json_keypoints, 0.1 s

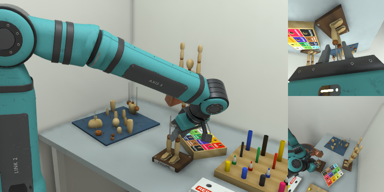R 547 -140 109, 13 56 -82, -97 23 0, 38. Camera -200 -627 577, 71 61 -34, 66 -75 2
{"arm": {"points": [531.4, -207.3, 207.0, 575.4, -146.5, 108.9, 519.1, -133.0, 109.2]}}

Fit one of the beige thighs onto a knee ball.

{"arm": {"points": [532.0, -185.8, 232.7, 575.9, -125.0, 134.7, 519.7, -111.4, 134.9]}}
